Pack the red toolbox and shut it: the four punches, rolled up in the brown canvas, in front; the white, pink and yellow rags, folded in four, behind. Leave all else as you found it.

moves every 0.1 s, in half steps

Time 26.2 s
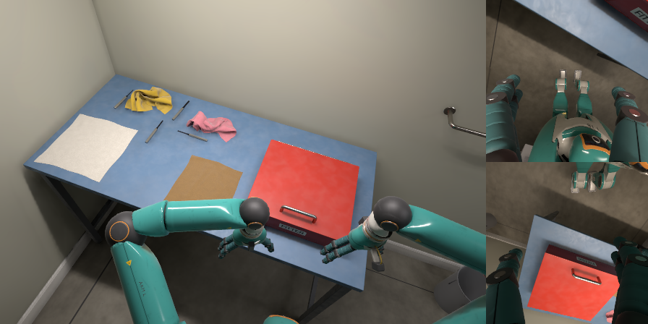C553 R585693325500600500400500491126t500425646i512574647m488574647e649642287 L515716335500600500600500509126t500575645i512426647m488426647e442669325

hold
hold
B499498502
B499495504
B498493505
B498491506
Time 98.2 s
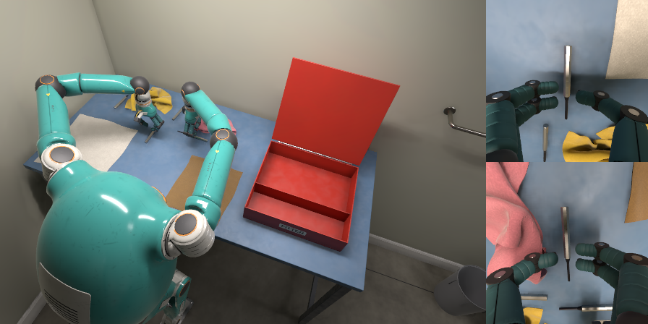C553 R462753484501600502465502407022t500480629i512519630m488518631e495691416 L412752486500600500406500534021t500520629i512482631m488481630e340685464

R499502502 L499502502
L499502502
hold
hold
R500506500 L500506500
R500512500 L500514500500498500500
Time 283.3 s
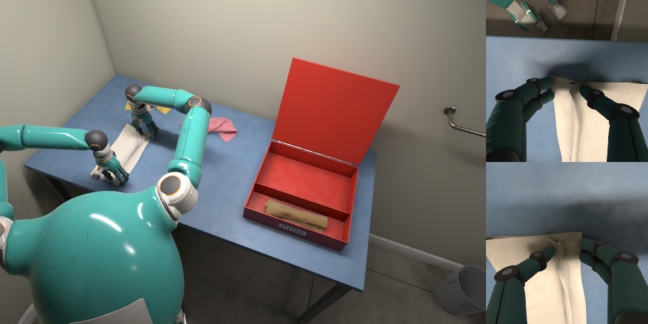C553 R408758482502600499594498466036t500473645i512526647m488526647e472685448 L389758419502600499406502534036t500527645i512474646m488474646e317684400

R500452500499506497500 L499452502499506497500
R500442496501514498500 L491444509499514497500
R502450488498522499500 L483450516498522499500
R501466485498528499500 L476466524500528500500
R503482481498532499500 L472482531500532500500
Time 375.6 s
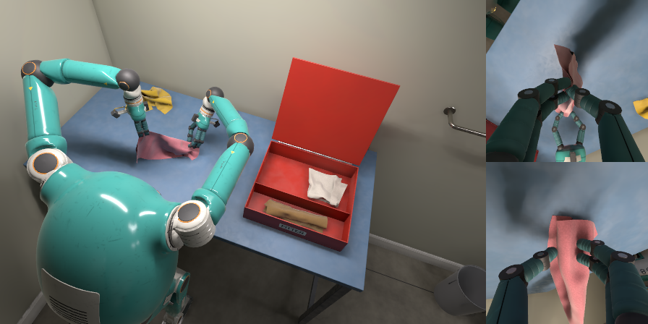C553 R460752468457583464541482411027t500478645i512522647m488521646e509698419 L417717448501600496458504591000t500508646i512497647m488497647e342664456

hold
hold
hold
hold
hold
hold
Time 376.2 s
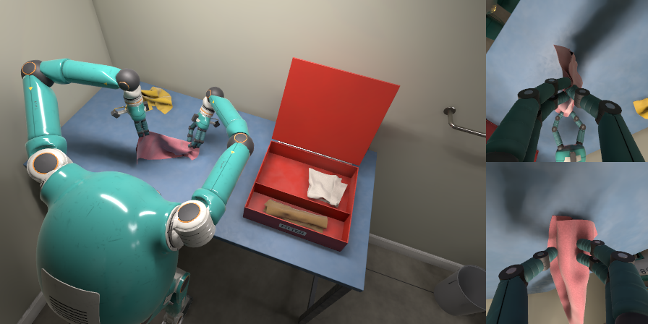C553 R460752468457583464541482411027t500478645i512522647m488521646e509698419 L417717448501600496458504591000t500508646i512497647m488497647e342664456

hold
hold
hold
hold
hold
hold
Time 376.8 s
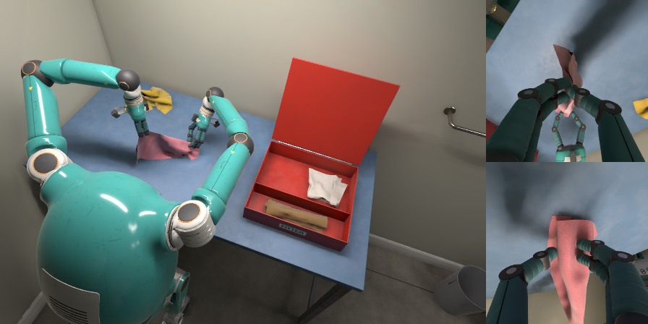C553 R460752468457583464541482411027t500478645i512522647m488521646e509698419 L417717448501600496458504591000t500508646i512497647m488497647e342664456

hold
hold
hold
hold
hold
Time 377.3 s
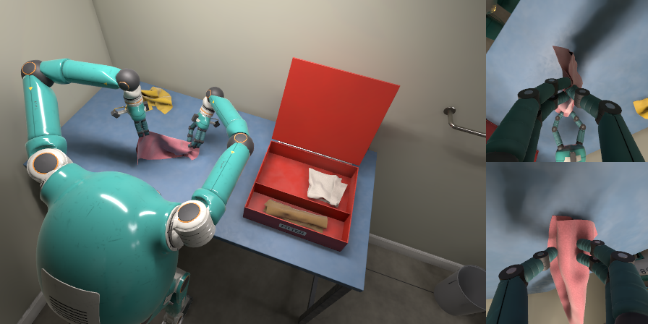C553 R460752468457583464541482411027t500478645i512522647m488521646e509698419 L417717448501600496458504591000t500508646i512497646m488497647e342664456

hold
hold
hold
hold
hold
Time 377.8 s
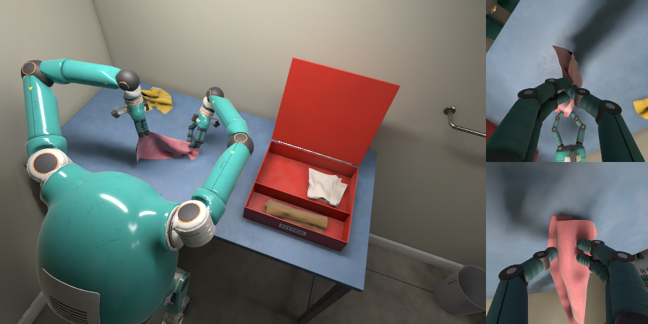C553 R460752468457583464541482411027t500478645i512522647m488521646e509698419 L417717448501600496458504591000t500508646i512497646m488497647e342664456

hold
hold
hold
hold
hold
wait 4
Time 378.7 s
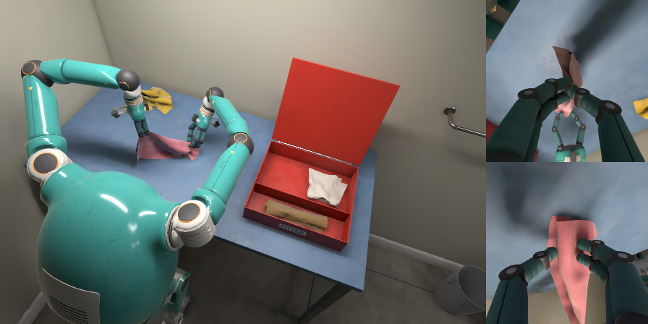C553 R460752468457583464541482411027t500478645i512522647m488521646e509698419 L417717448501600496458504591000t500508646i512497646m488497647e342664456

hold
hold
hold
hold
hold
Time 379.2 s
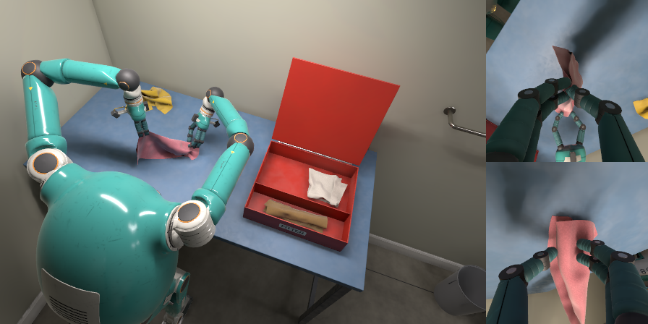C553 R460752468457583464541482411027t500478645i512522647m488521646e509698419 L417717448501600496458504591000t500508646i512497646m488497647e342664456

hold
hold
hold
hold
hold
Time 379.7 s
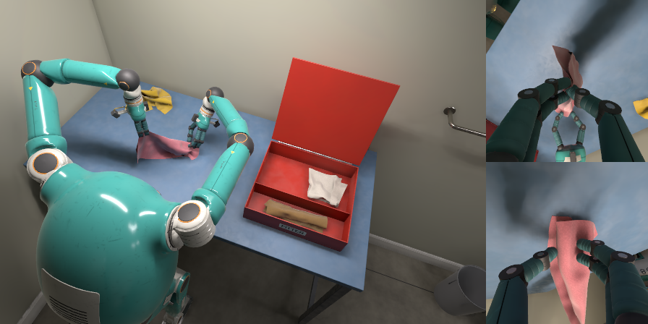C553 R460752468457583464541482411027t500478645i512522647m488521646e509698419 L417717448501600496458504591000t500508646i512497646m488497647e342664456

hold
hold
hold
hold
hold
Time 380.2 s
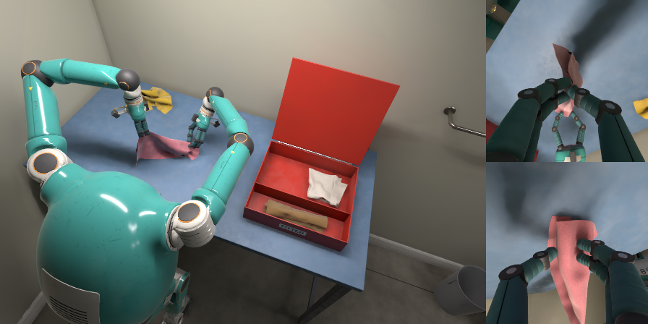C553 R460752468457583464541482411027t500478645i512522647m488521646e509698419 L417717448501600496458504591000t500508646i512497646m488497647e342664456

hold
R496506498
R492510498499500502500
R494508499
hold
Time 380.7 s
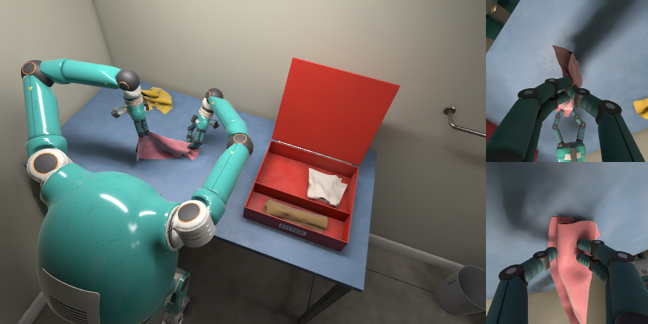C553 R459754467457582464541482411027t500478645i512522647m488521646e509699419 L417717448501600496458504591000t500508646i512497646m488497647e342664456

hold
hold
hold
hold
Rt500505500i500495500m500496500
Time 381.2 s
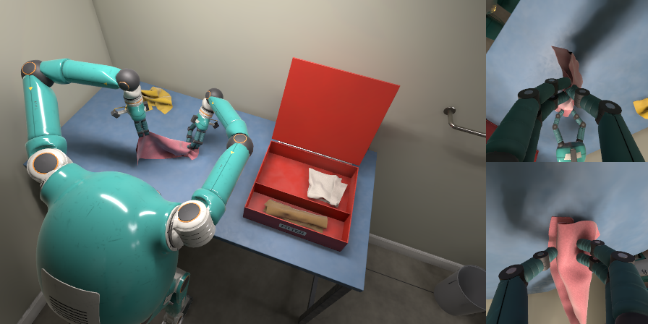C553 R459754467457582464541482411026t500478645i512521647m488521646e509699419 L417717448501600496458504591000t500508646i512497646m488497647e342664456

hold
Rt500505500i500495500m500495500
Rt500505500i500495500m500495500
Rt500505500i500495500
Rt500505500i500495500m500495500
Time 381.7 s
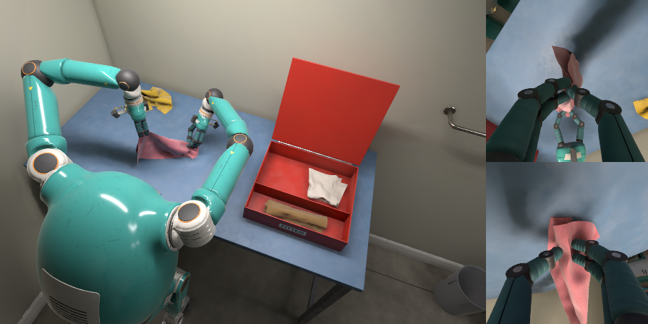C553 R459754467457582464541482411011t500486646i512514647m488514646e509699419 L417717448501600496458504591000t500508646i512497646m488497647e342664456

Rt500505500i500495500m500495500
Rt500505500i500495500m500495500
Rt500505500i500495500m500495500
Rt500505500i500495500m500495500
Rt500505500i500495500m500495500
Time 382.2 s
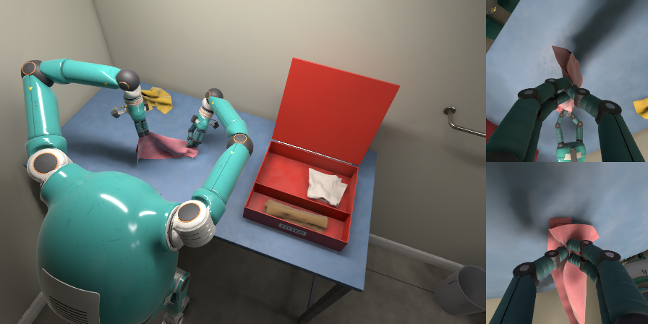C553 R459754467457582464541482411000t500493646i512507647m488507647e509699419 L417717448501600496458504591000t500508646i512497646m488497647e342664456

Rt500505500i500494500m500495500
Rt500506499i500493499m500494499
Rt500503499i500497499m500497499
Rt500510496i500492497m500492497
Rt500516492i500487494m500488494
Rt500519490i500484492m500485493
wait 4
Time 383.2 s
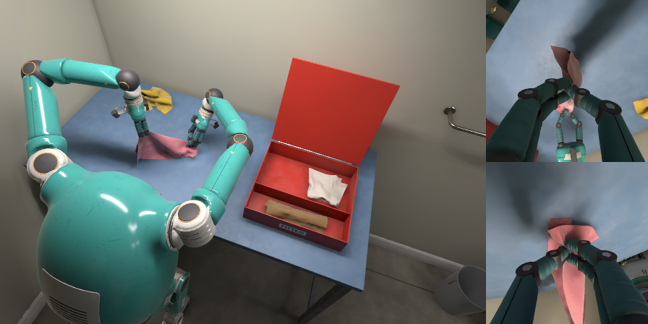C553 R459754467457582464541482411000t500494647i512505648m488505647e509699419 L417717448501600496458504591000t500508646i512497646m488497647e342664456

hold
hold
hold
hold
hold
hold
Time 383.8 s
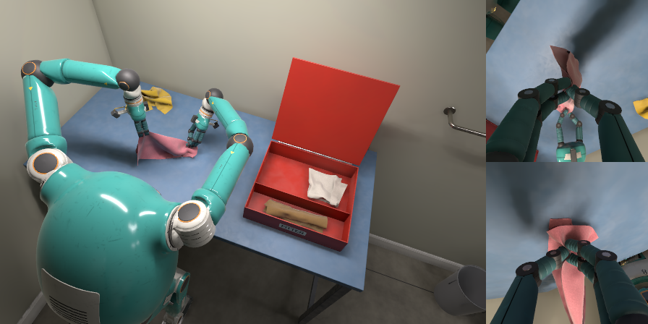C553 R458754467457582464541482411000t500494647i512505648m488505647e509699419 L417717448501600496458504591000t500508646i512497646m488497647e342664456

hold
hold
hold
hold
hold
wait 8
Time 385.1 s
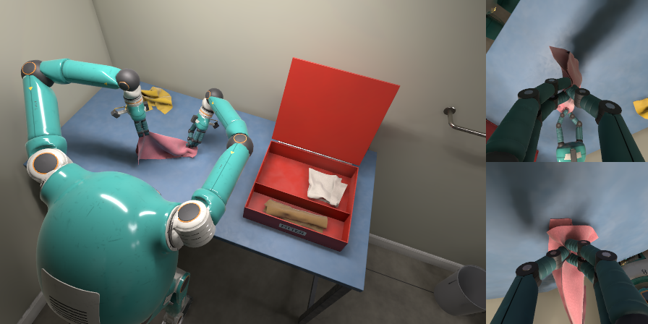C553 R459754467457582464541482411000t500494646i512505648m488505647e509699419 L417717448501600496458504591000t500508646i512497646m488497647e342664456

R504490502505498496500
R510478503506498492500
R515466506508498489500
R517462507510498485500
R515458506513496484500
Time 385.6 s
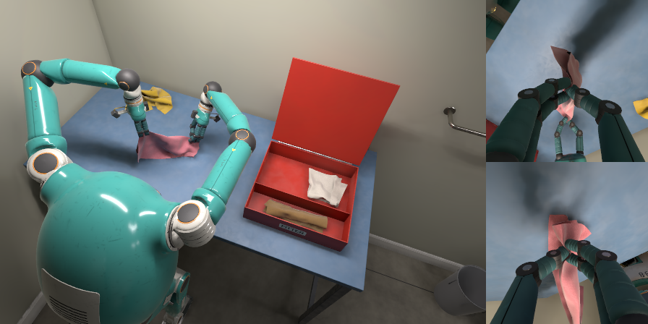C553 R462746469466589469542485410000t500494646i512505647m488505647e510693418 L417717448501600496458504591000t500508646i512497646m488497647e342664456

R515460506512496486500
R515458506512498486500
R514458508513498484500
R512456507513498484500
R512458504513498484500
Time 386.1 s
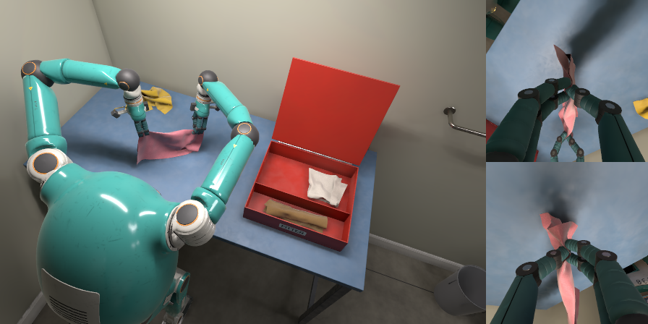C553 R466735471479596480542490410000t500494646i512505647m488505647e512683416 L417717448501600496458504591000t500508646i512497646m488497647e342664456

R510458503513498484500
R510456503511498483500
R505456503511498483500
R504456502513498484500e494456490
R504458502512498486500
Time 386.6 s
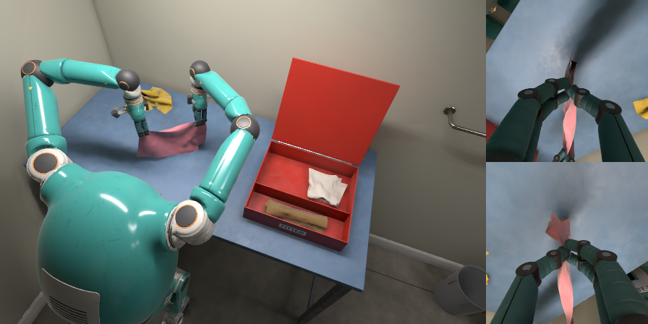C553 R468723472494599491543495410000t500495646i512505647m488505647e511672414 L417717448501600496458504591000t500508646i512497646m488497647e342664456

R504462500511500488500
R503474499507500490500
R502478501506500492500
R500488500
R500496500501500498500
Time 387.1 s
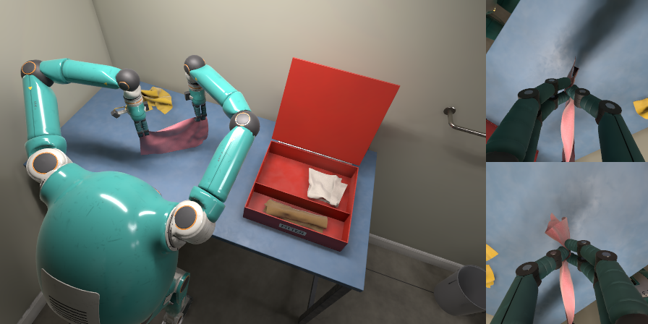C553 R469717472501600497542497409000t500495646i512505647m488505647e510666413 L417717448501600496458504591000t500508646i512497646m488497647e342664456

hold
hold
hold
hold
hold
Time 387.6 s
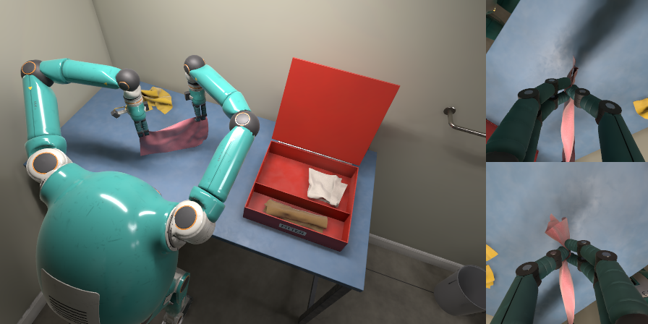C553 R469717472501600497542497409000t500495646i512505647m488505647e510666413 L417717448501600496458504591000t500508646i512497646m488497647e342664456

hold
hold
hold
hold
hold
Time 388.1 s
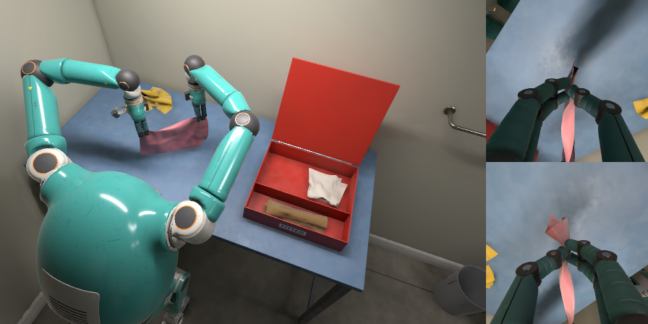C553 R469717472501600497542497409000t500495646i512505647m488505647e510666413 L417717448501600496458504591000t500508646i512497646m488497647e342664456

hold
hold
hold
hold
hold
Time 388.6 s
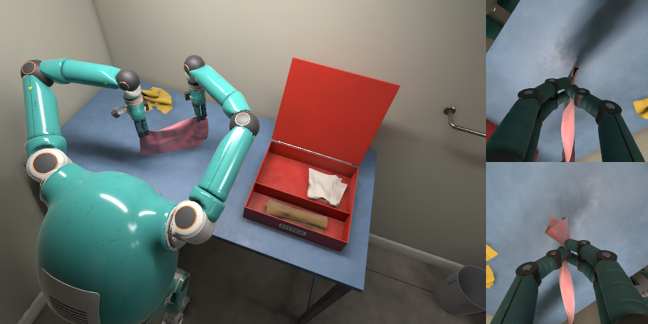C553 R469717472501600497542497409000t500495646i512505647m488505647e510666413 L417717448501600496458504591000t500508646i512497646m488497647e342664456

hold
hold
hold
hold
hold
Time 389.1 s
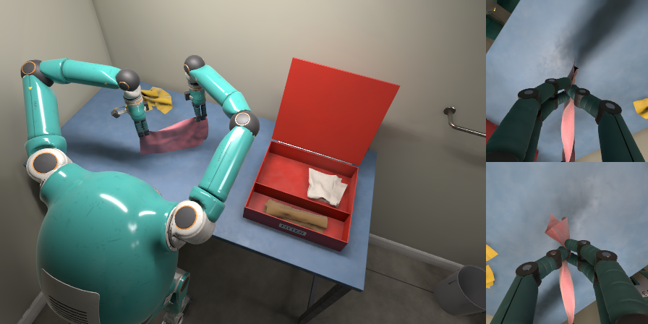C553 R469717472501600497542497409000t500495646i512505647m488505647e510666413 L417717448501600496458504591000t500508646i512497646m488497647e342664456

hold
hold
hold
hold
hold
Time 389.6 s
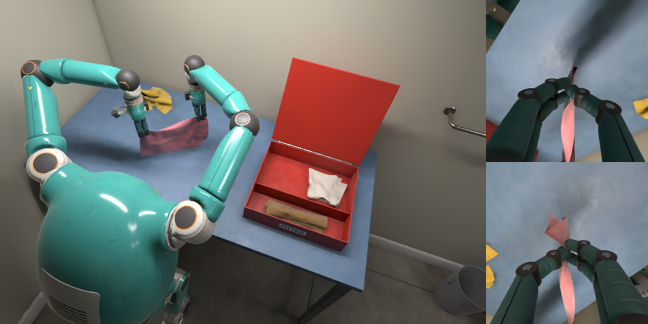C553 R469717472501600497542497409000t500495646i512505647m488505647e510666413 L417717448501600496458504591000t500508646i512497646m488497647e342664456

hold
hold
hold
hold
hold
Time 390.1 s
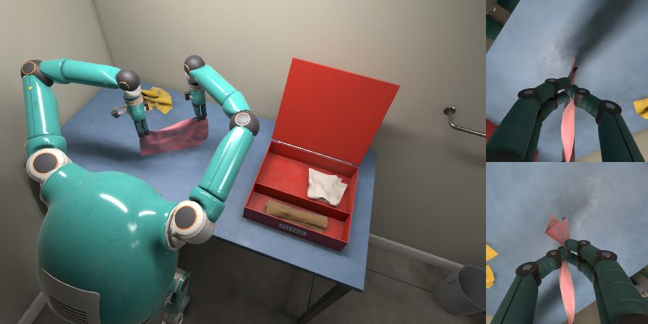C553 R469717472501600497542497409000t500495646i512505647m488505647e510666413 L417717448501600496458504591000t500508646i512497646m488497647e342664456

hold
hold
hold
hold
hold
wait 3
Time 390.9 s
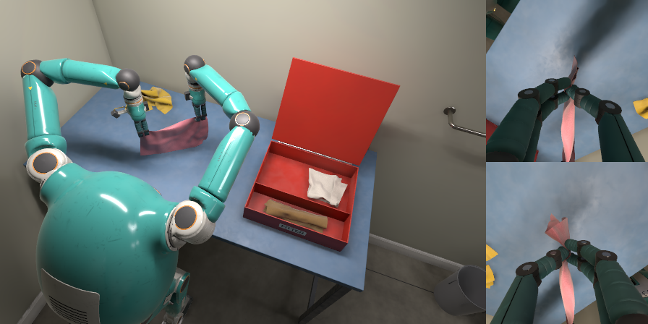C553 R469717472501600497542497409000t500495646i512505647m488505647e510666413 L417717448501600496458504591000t500508646i512497646m488497647e342664456

hold
hold
hold
hold
hold
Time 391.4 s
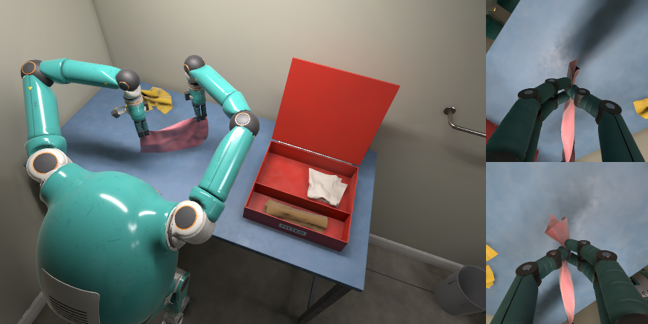C553 R469717472501600497542497409000t500495646i512505647m488505647e510666413 L417717448501600496458504591000t500508646i512497646m488497647e342664456

hold
hold
hold
hold
hold
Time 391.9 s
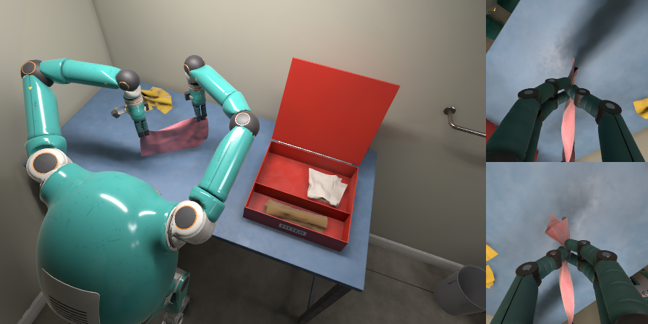C553 R469717472501600497542497409000t500495646i512505647m488505647e510666413 L417717448501600496458504591000t500508646i512497646m488497647e342664456

hold
hold
hold
hold
hold
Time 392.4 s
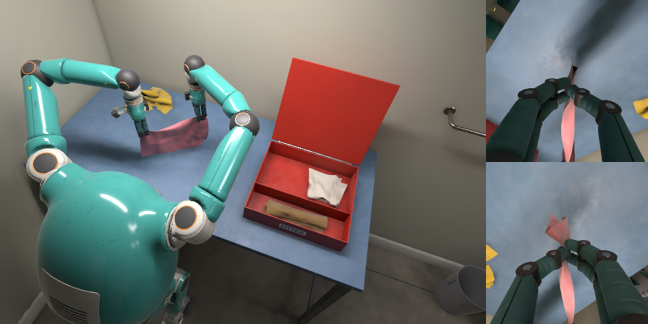C553 R469717472501600497542497409000t500495646i512505647m488505647e510666413 L417717448501600496458504591000t500508646i512497646m488497647e342664456

hold
hold
hold
hold
hold
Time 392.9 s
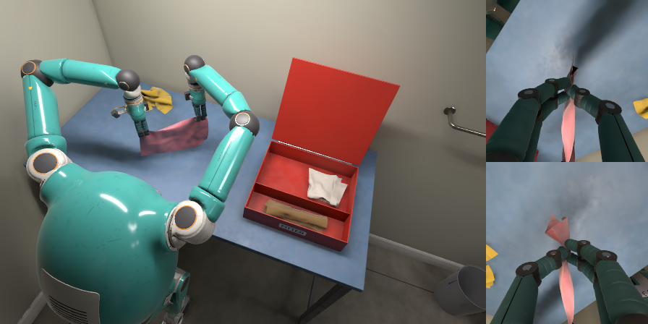C553 R469717472501600497542497409000t500495646i512505647m488505647e510666413 L417717448501600496458504591000t500508646i512497646m488497647e342664456

hold
hold
hold
hold
hold
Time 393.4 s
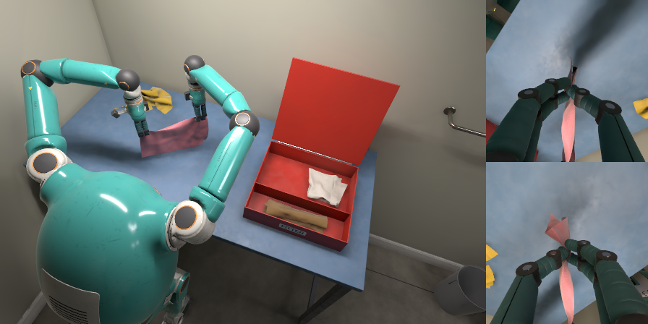C553 R469717472501600497542497409000t500495646i512505647m488505647e510666413 L417717448501600496458504591000t500508646i512497646m488497647e342664456

R494500515502500501500 L497500514502498501500
R491500529 L491500529506498501500
R488502539504500502500 L488502539506498501500
R487504541505500503500 L487504541505498503500
R487506541506500501500 L487506541505500503500
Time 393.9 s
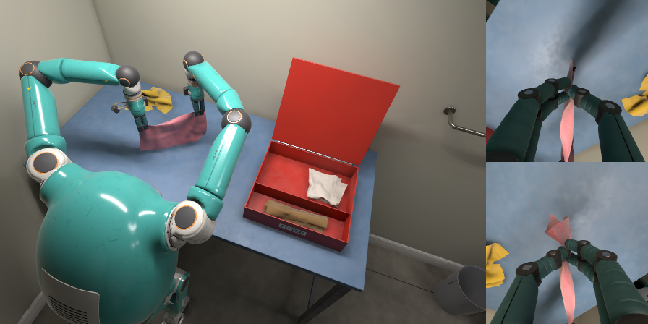C553 R466718481500600500542500409000t500495646i512505647m488505647e504668416 L415718457500600500457499590000t500508646i512497646m488497647e341665456

R490508540508500502500 L489508537507500504500
R490510536509500505500 L490510536507500504500
R492514532509500505500 L492512532510500503500
R493516526510500503500 L495514527512500504500
R494518520512500504500 L497518519511500506500e502498501
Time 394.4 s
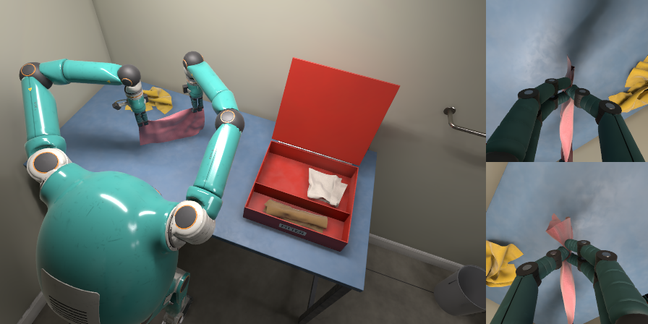C553 R464722489497600508542508410000t500495646i512505647m488505647e499671419 L412721465496600508457491590000t500508646i512497646m488497647e340666456

R499520511511500506500 L499522511511500506500e506496501
R504524502512500507500 L502524501512500504500
R506532489514500508500 L506532489513500505500
R510538476514500508500 L510538478514500508500
R515536467512500507500 L514534469512500507500
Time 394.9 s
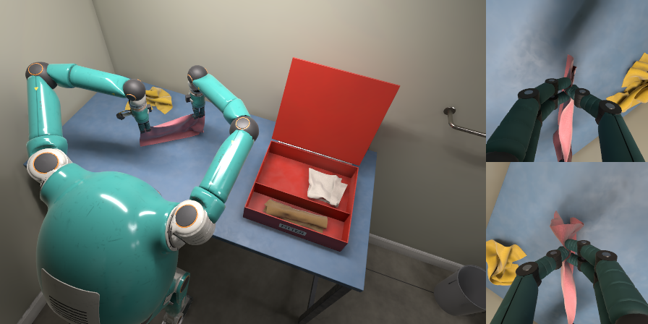C553 R465730487491598520541522412000t500495646i512505647m488505648e511675415 L414730463491598520458478588000t500508646i512497647m488497647e344667458

R519528465511500506500 L517528464512500504500
R519522460509500505500 L519524460510500503500
R519522456509500505500 L520522458509500505500
R520524458509500505500 L520524458509500505500
R519526460507500504500 L519526460507500504500
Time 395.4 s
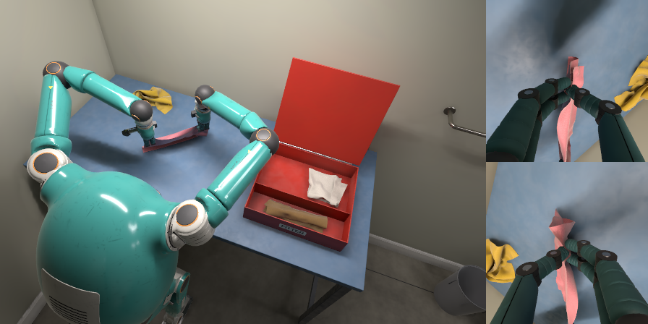C553 R470736477487595529540531414000t500495646i512505647m488505648e527677406 L419736453487595529460468586000t500508646i512497647m488497647e356667461

R517530464507500504500e538502466 L517528464507500504500
R515530467509498505500e536506467 L515530467507500504500
R515532467507500504500 L514532469507500504500
R514532469506500506500 L514534469509500505500
R513532471506500506500 L513532471507500504500
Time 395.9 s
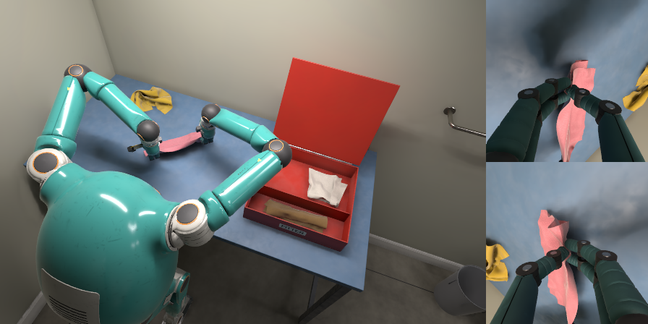C553 R474745468483592535539539417000t500495646i512505647m488505647e536680397 L423745444483592536461460583000t500508645i512497647m488497647e371670462

R512530473507500504500 L512530473507500504500
R511528474507500504500 L511530474507500504500
R511528474507500504500 L511528474508500502500
R512526477507500504500 L510526478506500501500
R510524481505500503500 L510524481505500503500
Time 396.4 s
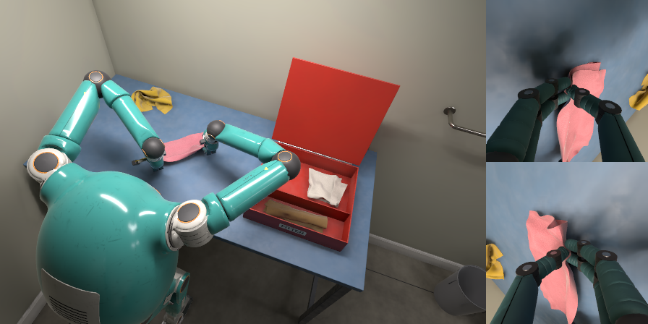C553 R477752461480589541537546419000t500495646i512505647m488505647e543684390 L426752438481589542462454580000t500508645i512497647m488497647e385675462

R508522481505500503500 L509522482505500503500
R507520483505500503500 L508520481505500503500
R508516486505500503500 L506516485504500502500
R507514488 L507514488504500502500e526506494
R502508492502500501500 L504508493e516498495
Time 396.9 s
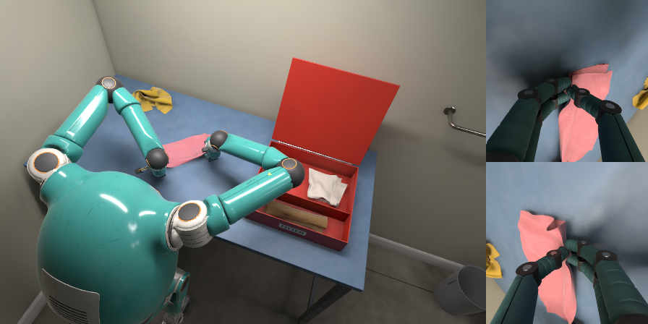C553 R479757457479587545536550421000t500495646i512505647m488505647e547687385 L428757434479586546463450578000t500508645i512497647m488497647e394678460

hold
hold
hold
hold
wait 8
R501500498496500498500 L501500498496500498500
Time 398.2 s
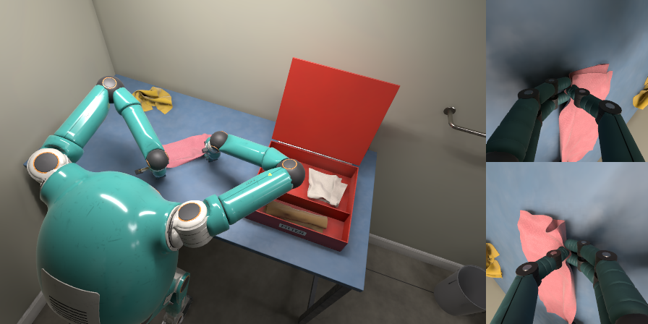C553 R479757457478587545536550421000t500495646i512505647m488505647e547687384 L428757433479587545463450578000t500508645i512497647m488497647e395678459

R502498496493500496500t500511493i500492495m500492495 L502498496493500496500t500490494i500506496m500508495
R502498496491500495500t500496497i500505498m500505498e493484510 L502498496491500495500t500503498i500493499m500493499
R503498495489500494500t500483499i500517499m500516499 L502498496491500495500t500515500i500482500m500482500
R503498495489500494500t500480500i500519500m500518500 L503496495489500494500t500518501i500480501m500480500
R505498496489500494500i500515501m500515501 L504496493488500496500m500484500
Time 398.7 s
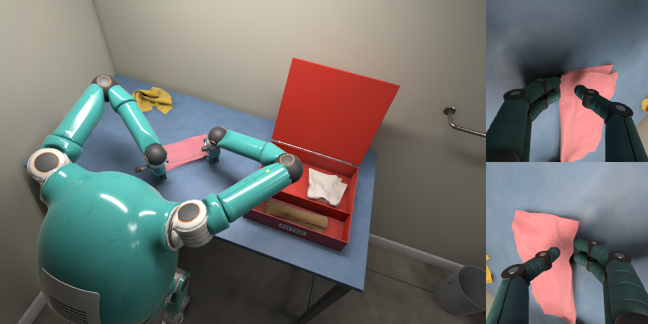C553 R480757456483591537539541417024t500478645i512520646m488520646e545684387 L429756432483591537461459582024t500522645i512480647m488481646e390678461

R506498494489500494500t500493501i500507501m500507501 L504498493488500496500t500506500m500492500
R505498491488500493500i500502500m500502500 L504498493488500493500i500498500m500497500
R502498492488500493500 L502498492488500493500
R502498492488500493500t500501500 L502500492488500493500
R505500491487500495500 L505500491489500494500
